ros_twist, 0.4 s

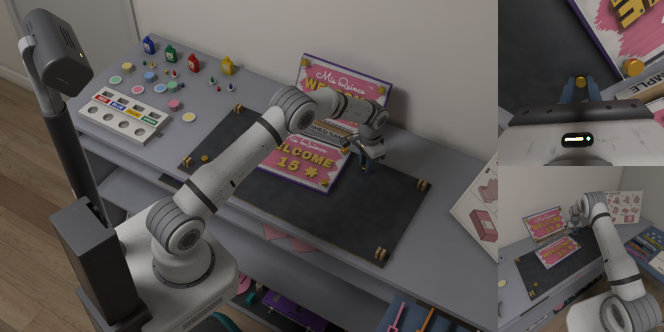R 741 -16 23, 0 0 -100, 22 98 0, 22. Base. Camera -318 -828 1487, 40 54 -74, 77 -63 -5

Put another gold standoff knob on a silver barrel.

twist: {linear: {x: -0.012, y: 0.033, z: 0.082}, angular: {x: 0.00, y: 0.00, z: 0.25}}
gripper: {position: 0.013}
cmd_vel: {linear: {x: 0.000, y: 0.000}, angular: {z: 0.000}}
